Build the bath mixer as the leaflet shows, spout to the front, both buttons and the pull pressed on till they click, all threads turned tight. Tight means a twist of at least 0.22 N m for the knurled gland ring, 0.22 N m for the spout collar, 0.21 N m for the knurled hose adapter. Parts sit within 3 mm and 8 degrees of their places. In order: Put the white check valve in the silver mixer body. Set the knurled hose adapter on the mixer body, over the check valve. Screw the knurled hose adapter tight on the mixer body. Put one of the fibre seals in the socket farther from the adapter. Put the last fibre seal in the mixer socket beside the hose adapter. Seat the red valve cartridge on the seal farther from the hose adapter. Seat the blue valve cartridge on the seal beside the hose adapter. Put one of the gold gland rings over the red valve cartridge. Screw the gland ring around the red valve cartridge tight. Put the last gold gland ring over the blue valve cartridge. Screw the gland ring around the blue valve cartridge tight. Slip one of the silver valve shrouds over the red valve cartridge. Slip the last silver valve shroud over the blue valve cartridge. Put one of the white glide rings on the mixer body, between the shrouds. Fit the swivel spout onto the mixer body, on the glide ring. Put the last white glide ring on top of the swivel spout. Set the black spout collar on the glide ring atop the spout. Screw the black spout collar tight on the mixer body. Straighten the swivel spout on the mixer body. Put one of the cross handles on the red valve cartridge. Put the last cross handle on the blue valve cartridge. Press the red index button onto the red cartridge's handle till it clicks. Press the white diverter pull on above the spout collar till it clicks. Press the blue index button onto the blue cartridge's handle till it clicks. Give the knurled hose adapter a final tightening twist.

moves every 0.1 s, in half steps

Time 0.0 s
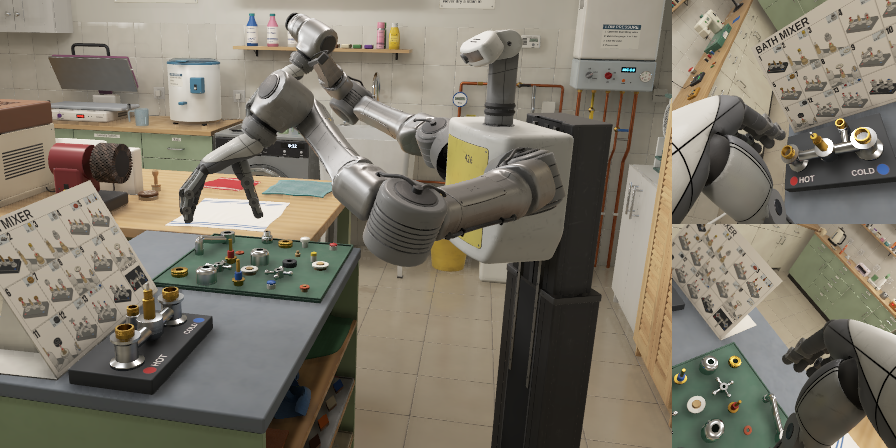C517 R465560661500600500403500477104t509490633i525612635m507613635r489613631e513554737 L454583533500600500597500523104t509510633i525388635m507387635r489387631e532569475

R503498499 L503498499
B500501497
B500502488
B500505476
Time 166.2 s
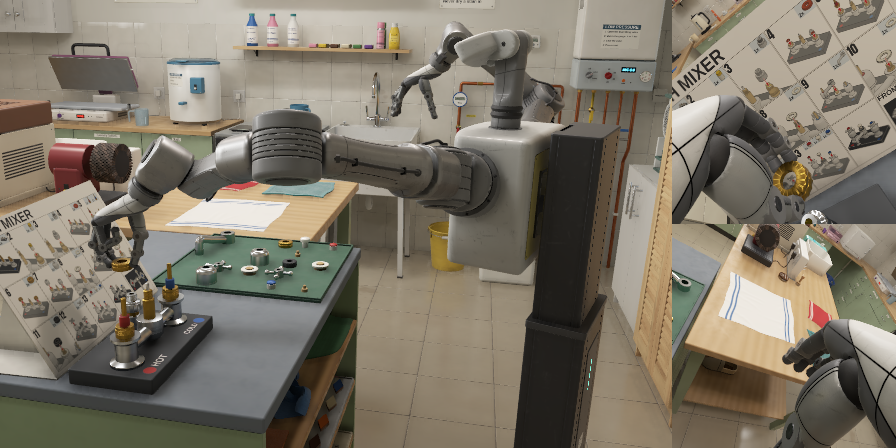C517 R558561730500600499414501551104t509490633i525612635m507613635r489613631e652554736 L401613547499600501600501491031t515474634i526426635m508426636r489453560e489545482

L531482399499454497500t501472491
L534482401498456499500t501472491
L537480401498456499500t501472491
L537480403498456499500t501472491
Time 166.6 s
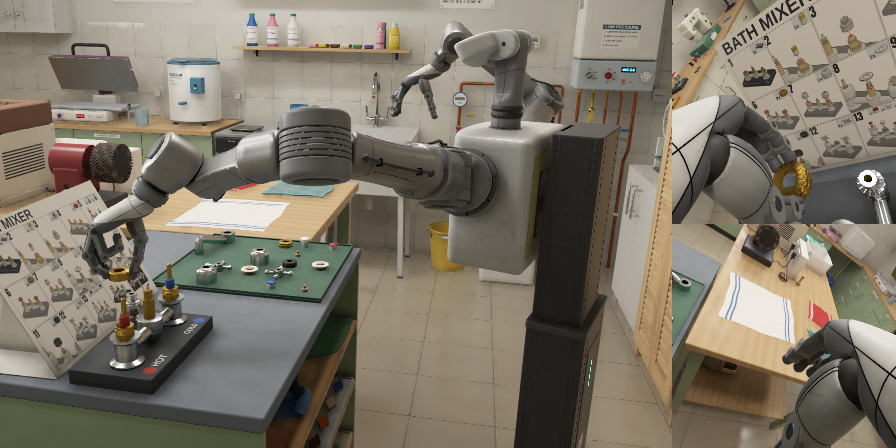C517 R558561730500600499414501551104t509490633i525612635m507613635r489613631e652554736 L407609525500600500597500525031t515474634i526426635m508426636r489453560e500543474

L536486410500460500500t501472491
L531492421498464499500t501472491
L524500445499474497500t501472491
L512510477t501472491
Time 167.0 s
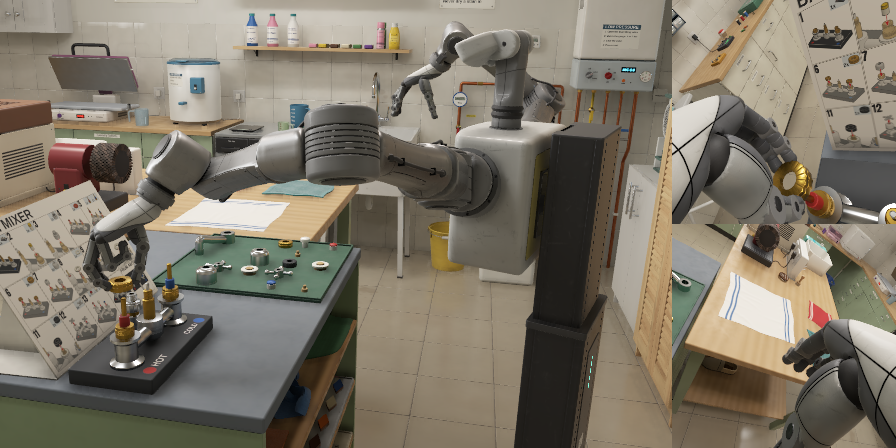C517 R558561730500600499414500551104t509490633i525612635m507613635r489613631e652553736 L413608509500600500587500549031t515474634i526426635m508426636r489453560e509542469

L502516497t501472491
L502514501t501472491
L502508501t501472491
L503502499t501472491
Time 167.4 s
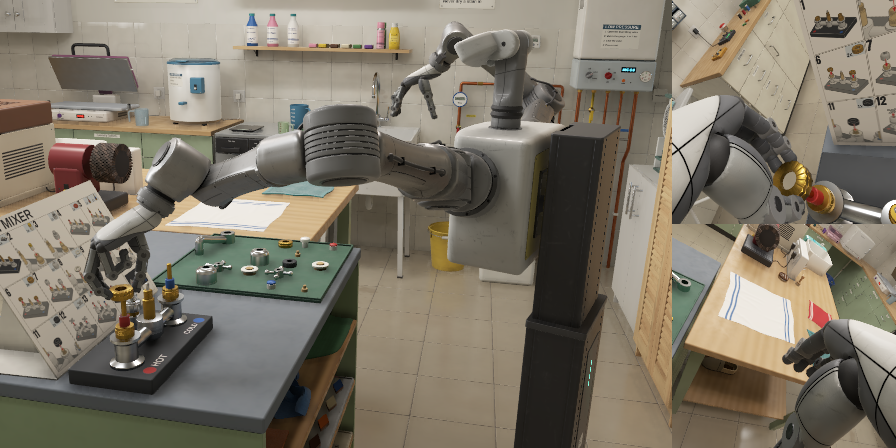C517 R558561730500600499414501551104t509490633i525612635m507613635r489613631e652553736 L414611508500600500587500550031t515474634i526426635m508426636r489453560e508542469

Lt501472491m499516493
Lt501472491
L502498501t501472491
Lt501472491
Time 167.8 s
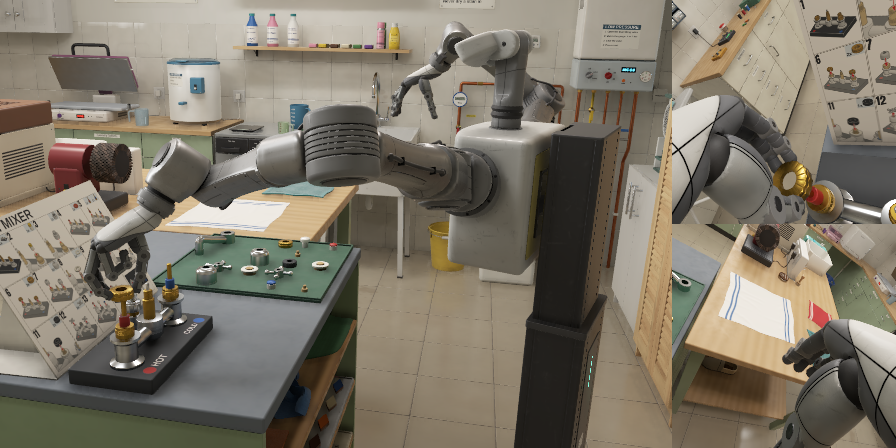C517 R558561730500600499414500551104t509490633i525612635m507613635r489613631e652553736 L414611508500600500587500550031t515474634i526427635m508427635r489453560e508542469

Lt501472491
L501498503t501472491
Lt501472491
Lt501472491
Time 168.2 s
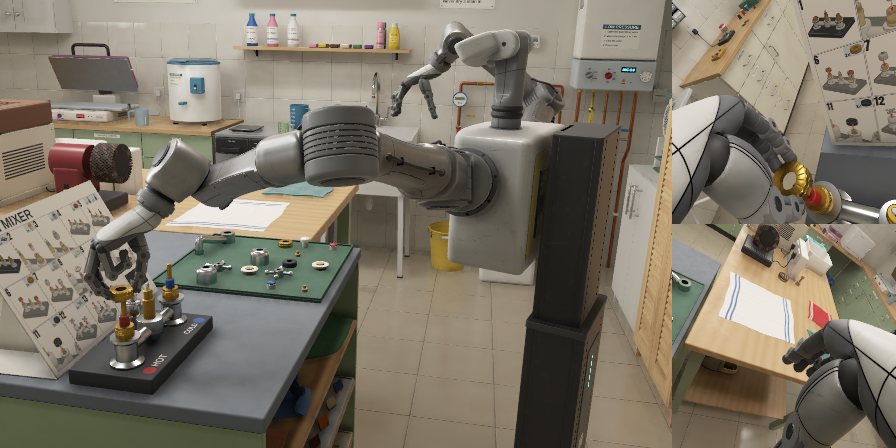C517 R558561730500600499414500551104t509490633i525612635m507613635r489613631e652553736 L413611509500600500587500550031t515474634i526427635m508427635r489453560e508542469

Lt501472491
Lt501472491
Lt501472491
L504500498t501472491
L507504497499500502500t501472491
L507518497t501472491
L503532499t501472491
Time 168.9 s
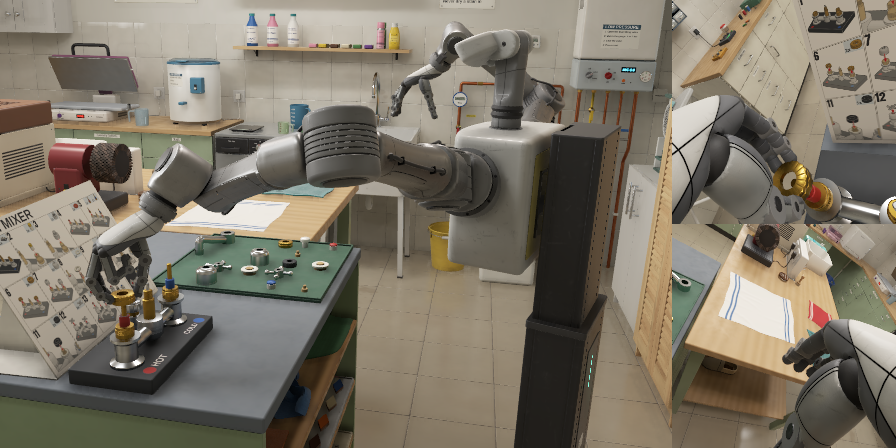C517 R558561730500600499414500551104t509490633i525612635m507613635r489613631e652553736 L414613508500600500587500550031t515474634i526427635m508427635r489453560e508542469

L500540500t501472491
L501540498t501472491
L503528499t502472491
L503514499t502472491
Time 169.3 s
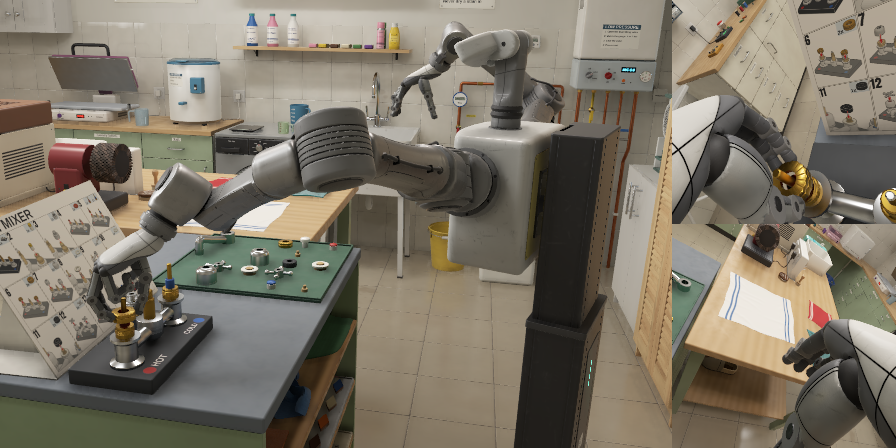C517 R558561730500600499414500551104t509490633i525612635m507613635r489613631e652553736 L414622508500600500587500550031t515474634i526427635m508427635r489453560e506543470

L503508499t502472491
L503508499t502472491
Lt502472491
Lt502472491
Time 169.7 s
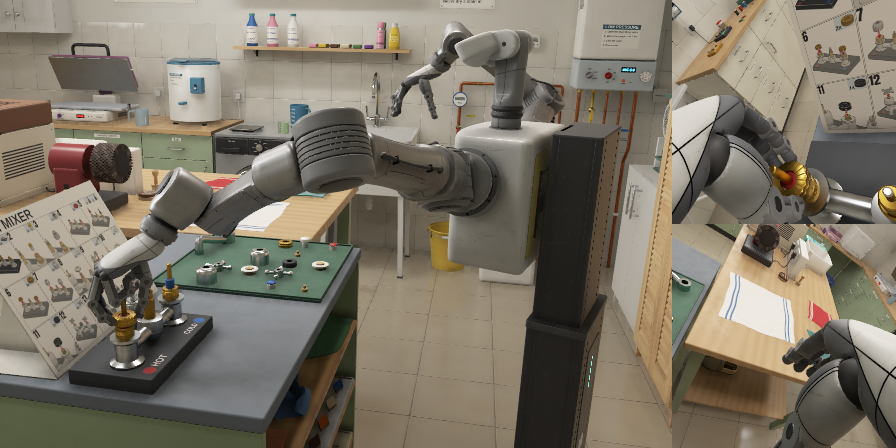C517 R558561730500600499414500551104t509490633i525612635m507613635r489613631e652553736 L414623508500600500587500550031t515474634i526427635m508427635r489453560e505544470

Lt502472491
Lt502472491
Lt502472491
Lt502472491
Lt502472491
L502498497t502472491
Lt502472491
Lt502472491
Lt502472491
Lt502472491
L501502498t503467488i497515495m499518492
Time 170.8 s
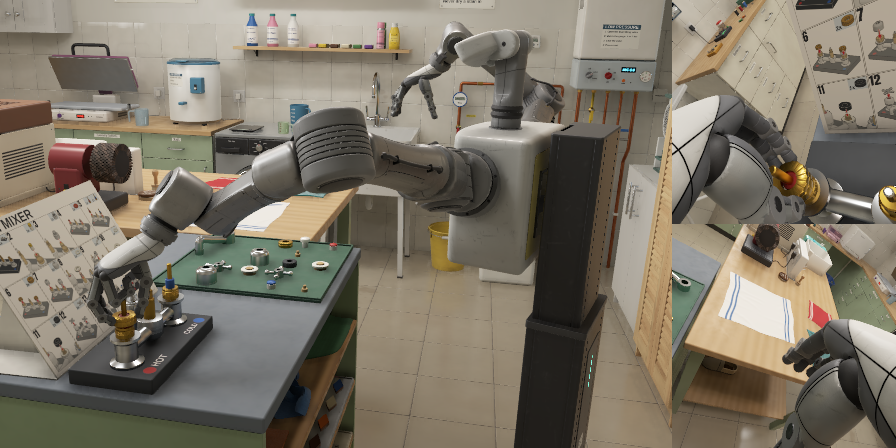C517 R558561730500600499414500551104t509490633i525612635m507613635r489613631e652553736 L414623508500600500587500550031t515474634i526427635m508427635r489453560e505544470

L501510498t503466488i497516495
L501514498t503465488
L501512498t503465488
L501506498500522500500t503465487m498518492
